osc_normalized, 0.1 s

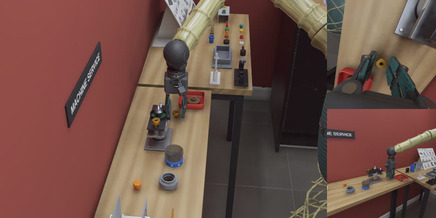R 670 -169 32, 0 -1 -100, 100 2 0, 38. Camera 585 1256 1002, 8 -83 -56, -100 -9 -1

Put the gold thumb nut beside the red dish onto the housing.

[0.000, 0.000, 0.000, 0.000, 0.000, 0.000, 0.72]
